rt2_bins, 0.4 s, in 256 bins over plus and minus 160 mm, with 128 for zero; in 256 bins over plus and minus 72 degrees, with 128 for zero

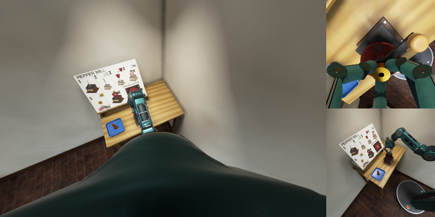R 520 151 164, 0 0 -100, -81 -59 0, 19, tips 0 -15 150, 15 9 152, -18 10 152. Base. Camera 98 -3 874, 50 -4 -87, -8 -100 0

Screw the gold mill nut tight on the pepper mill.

0 128 128 128 128 128 119 204 128 127 129 128 128 128 129 128 126 128 128 128
